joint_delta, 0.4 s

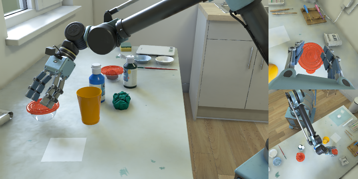R joints -38 37 118 43 72 107, 840 664 77, -17 70 -69, 97 23 0, 71. Camera 11 938 498, 70 -57 -43, -63 -78 2

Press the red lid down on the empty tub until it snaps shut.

R498505506497500501495
